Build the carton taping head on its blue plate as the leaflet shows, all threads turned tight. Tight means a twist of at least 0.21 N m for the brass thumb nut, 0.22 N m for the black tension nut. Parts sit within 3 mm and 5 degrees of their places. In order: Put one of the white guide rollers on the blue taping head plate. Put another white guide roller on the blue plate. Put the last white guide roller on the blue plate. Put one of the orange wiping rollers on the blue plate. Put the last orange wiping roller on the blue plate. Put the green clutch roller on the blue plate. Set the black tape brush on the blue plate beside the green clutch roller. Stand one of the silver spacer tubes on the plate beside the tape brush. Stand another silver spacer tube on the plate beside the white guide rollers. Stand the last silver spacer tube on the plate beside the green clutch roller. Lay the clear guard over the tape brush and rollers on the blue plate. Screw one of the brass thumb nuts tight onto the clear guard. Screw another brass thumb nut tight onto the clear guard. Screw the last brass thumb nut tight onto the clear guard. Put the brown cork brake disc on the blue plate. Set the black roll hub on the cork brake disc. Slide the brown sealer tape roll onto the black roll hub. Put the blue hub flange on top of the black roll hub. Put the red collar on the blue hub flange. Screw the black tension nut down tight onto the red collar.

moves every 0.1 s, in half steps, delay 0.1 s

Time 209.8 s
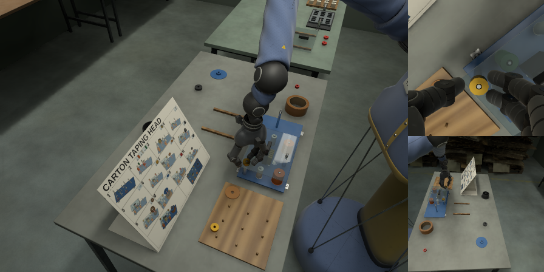C546 R538696416500600500582500557030t500473676i515525678m485526678e568549502

R505498495500402500500
R503498497500402500500e515470474
R504498499500402500500
R504496499500402500500
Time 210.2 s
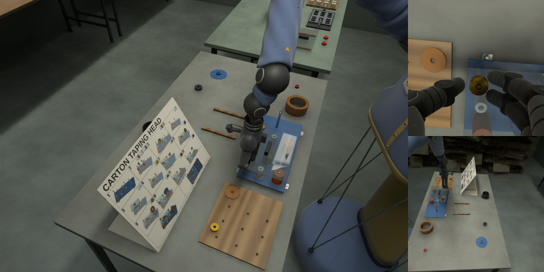C546 R539696415500600501521500598030t500473676i515525678m485526678e572542496

R504496499500402500500e516472470
R503498497500402500500
R506498499500402500500
R504498501500402500500e517472468
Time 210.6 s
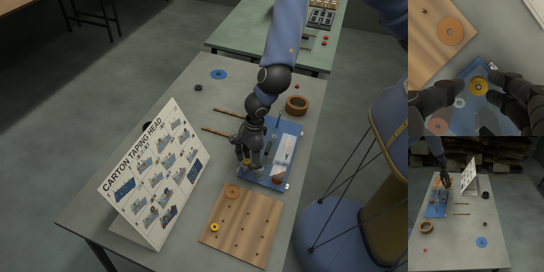C546 R540696416499600501449499586030t500473676i515525678m485526678e576535489

R504498501500402500500
R504496499500402500500
R504498499500408500500e517480466
R500496500500444500500
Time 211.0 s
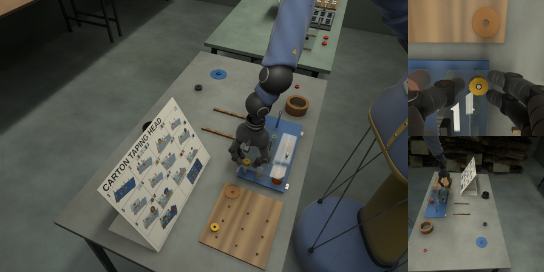C546 R540696416499600501407499537030t500473676i515525678m485526678e579530483

R502498500500480500500
hold
hold
R502496498500502500500t500504500i500496500m500497500e490510508
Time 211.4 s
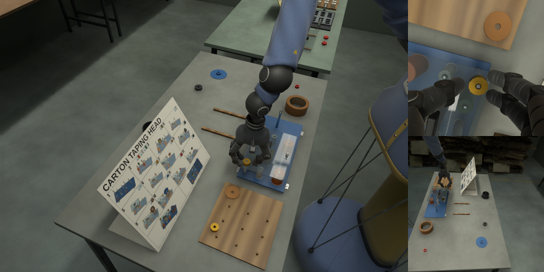C546 R540696416499600500402499521030t500473676i515525678m485526678e581528480

R501496496t500505500m500496500e485516518
R501498496500502500500i500496500e484520522
R502500498500504500500t500505500i500496500m500496500e486520519
R502498498500508500500t500505500i500496500m500496500e489514515
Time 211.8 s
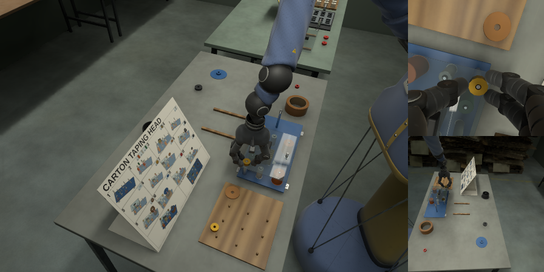C546 R540696416499600500403499523021t500478676i515521678m485522678e579531484

R502498498500516500500t500501500i500501500m500496500
R502498498500532500500t500501500i500499500m500501500e484522522
R501498496500550500500t500509497i500494498m500494498e471544543
R501498496500572500500t500517493i500487495m500488495
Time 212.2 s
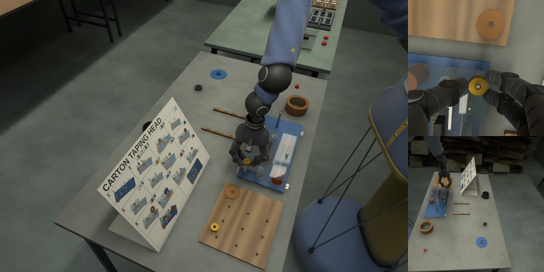C546 R540696416500600500411500545019t500479677i515520678m485522678e575535490

R500498498500590500500t500521491i500484494m500483494
R499498496502600500500t500521490i500484494m500483493
R499498496502602500500t500522490m500484494
R499498496500600502500
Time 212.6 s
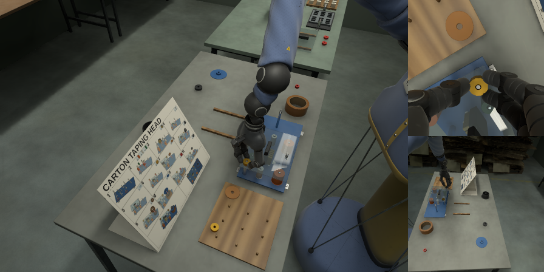C546 R539696415500600500463500593015t500481676i515518677m485520677e570544498

R499496496500600502500t500521491e483536526
R500498498500600500500
R500498498500602500500
R500498498500602500500e486536521
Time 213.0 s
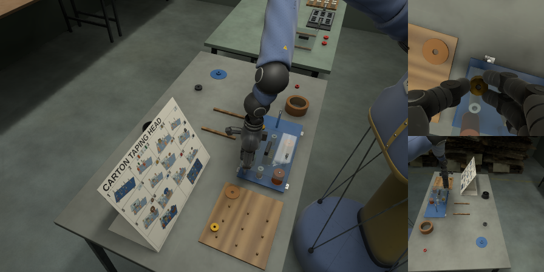C546 R539696416499600500538500593015t500481676i515518677m485520677e567552504

R500498498500600500500
R500498498500600500500
R500496500500600500500e486538519
R502498500500598500500
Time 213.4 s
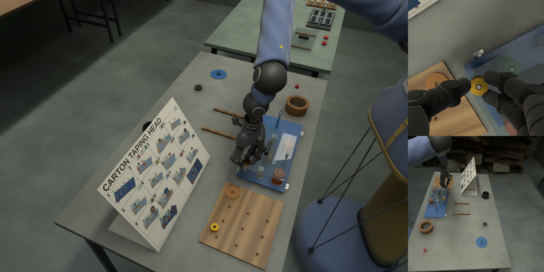C546 R538696416500600500591500541015t500481676i515519677m485520677e564559509

R502498498500596500500e489532517
R502496498500596500500
R503498497500596502500
R503498497500592502500e494524510
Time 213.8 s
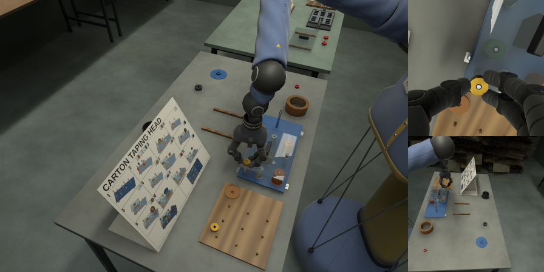C546 R538696417499600500595501469015t500481676i515519677m485519677e562566513

R503496497500588500500e498508502
R503496497500586500500
R503498497500590500500e492526512
R503498497500588500500
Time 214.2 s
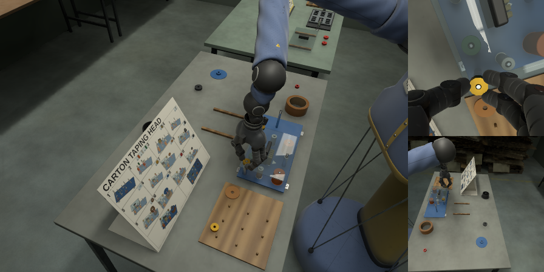C546 R539696417499600500555501416015t500481676i515519677m485519677e561570514

R503498495500574500500
R503496495500560500500e495520507
R503496495500556500500
R503498495500556500500
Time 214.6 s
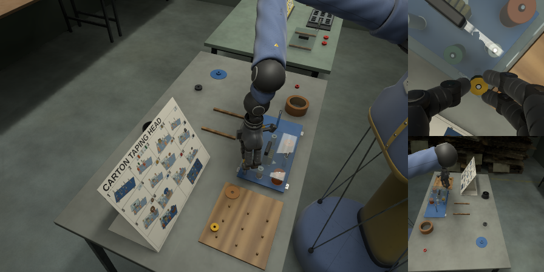C546 R539696417500600500508500400015t500481676i515518677m485519677e560574516

R503496495500554502500e502496498
R503496495500554502500e506474489
R503498493500556500500
R501498496500556500500e498506500
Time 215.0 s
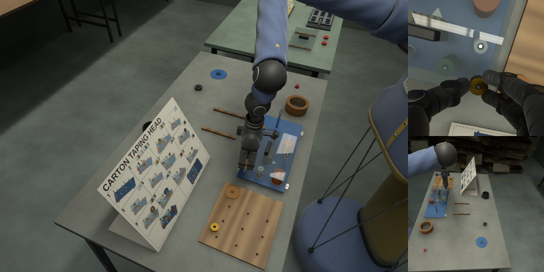C546 R540696417499600501466500406015t500481676i515517677m485519677e561573516

R501496496500554500500
R499496496500546500500t500521490i500488495m500483494
R498498498500526500500
R498496498
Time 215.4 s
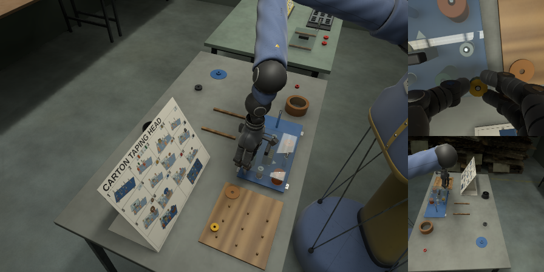C546 R540697417500600501439500421014t500481676i515515677m485520677e560575516

R498496498i500490496m500482493
hold
R498496498500510502500
R498496498500530502500e499504504
R498496498500548500500e503486495
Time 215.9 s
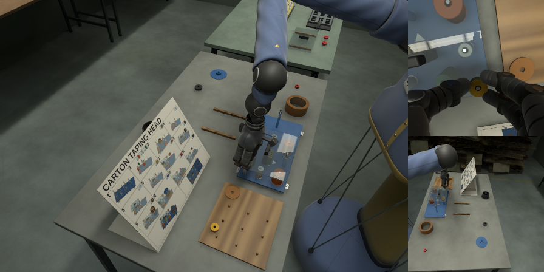C546 R540697417500600501434500425014t500481676i515514677m485520678e560575516

R498496498500556500500e505480495
R498496498500548502500
R498496500500526502500
Ri500493497
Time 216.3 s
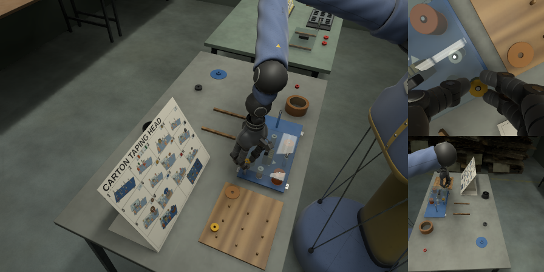C546 R540697416499600500413500451014t500481676i515513676m485521678e560573515

hold
R498496500500502500500
Rt500513495i500496499m500487496
R496496501500500500500t500502500i500499500m500498500
R497496503500496500500t500499500i500501500m500501500
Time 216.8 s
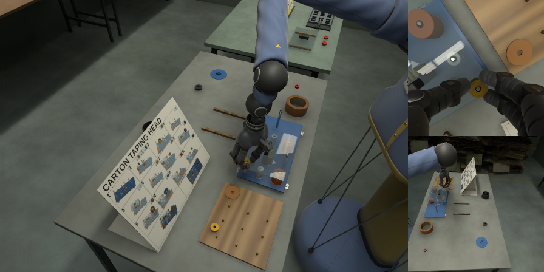C546 R540696416500600500412500452014t500481676i515513677m485522678e560573515

R498498502500488502500t500498500i500503500m500502500
R498498502500470502500t500497499i500504499m500504499e503486495
R498498502500438500500t500496499i500508500m500505500
R498498502502416500500t500495500i500510501m500503500
